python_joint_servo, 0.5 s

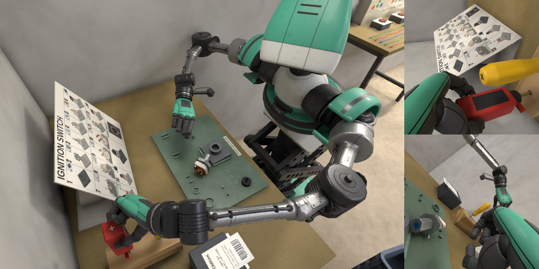R joints 81 72 -66 128 96 -24 -30, 512 -72 112, 45 40 -80, 21 82 53, 2, tips 17 34 107, 18 59 108, 6 43 74, -10 40 66, -21 39 59. L joints 114 33 -82 50 120 -52 -104, 801 176 204, 79 -4 -62, 7 100 2, 36, tips 16 -21 124, 23 -72 125, 6 -71 125, -10 -43 56, -22 -42 51. Torso joints 129. Base. Camera 735 439 745, -34 -58 -74, -87 50 0
right.servo_j([1.417, 1.255, -1.145, 2.235, 1.676, -0.421, -0.521])
right.gripper.move(0.002)
right.move_thumb(0.017, 0.034, 0.107)
right.move_index(0.018, 0.059, 0.108)
right.move_middle(0.006, 0.043, 0.074)
right.move_ring(-0.010, 0.040, 0.066)
right.move_little(-0.021, 0.039, 0.059)
left.servo_j([1.985, 0.573, -1.440, 0.876, 2.102, -0.903, -1.812])
left.gripper.move(0.036)
left.move_thumb(0.016, -0.021, 0.124)
left.move_index(0.023, -0.072, 0.125)
left.move_middle(0.006, -0.071, 0.125)
left.move_ring(-0.010, -0.043, 0.056)
left.move_little(-0.022, -0.042, 0.051)
torso.move(0.129)
base.move(0.000, 0.000, 0.000)

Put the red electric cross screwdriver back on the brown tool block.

right.servo_j([1.416, 1.256, -1.145, 2.235, 1.675, -0.420, -0.522])
right.move_ring(-0.010, 0.040, 0.067)
right.move_little(-0.021, 0.039, 0.060)
left.servo_j([1.972, 0.580, -1.438, 0.892, 2.098, -0.892, -1.811])
left.gripper.move(0.021)
left.move_thumb(0.017, -0.040, 0.120)
left.move_index(0.022, -0.062, 0.123)
left.move_middle(0.006, -0.062, 0.122)
left.move_ring(-0.010, -0.044, 0.055)
